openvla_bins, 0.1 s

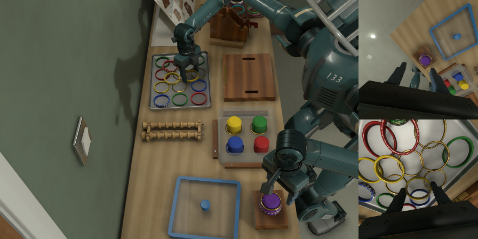R 46 -187 1651, 14 66 74, 68 -61 41, 64. L 268 189 1057, 9 62 78, -59 -60 55, 60. Base. Camera 1209, -8 -62 -78

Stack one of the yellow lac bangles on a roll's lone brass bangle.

135 135 114 129 127 129 138 128 128 128 128 128 128 140 128 128 128
